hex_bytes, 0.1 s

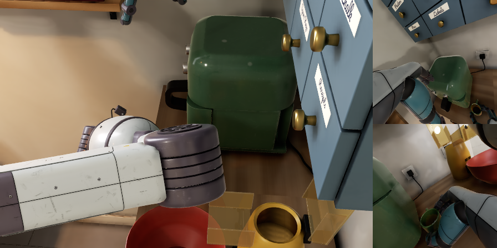R -6 840 762, 63 52 58, 68 0 -73, 56, tips 21 20 153, 30 97 154, 6 96 154. L -74 428 821, 0 100 0, -77 0 -64, 119, tips 21 13 152, 30 -130 154, 6 -130 154. Camera 879, -1 69 73, 100 1 0

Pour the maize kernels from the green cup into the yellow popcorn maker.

8008008008008008008798008008008008008008007DA7F8800800800800800800000800800800800800800800800800
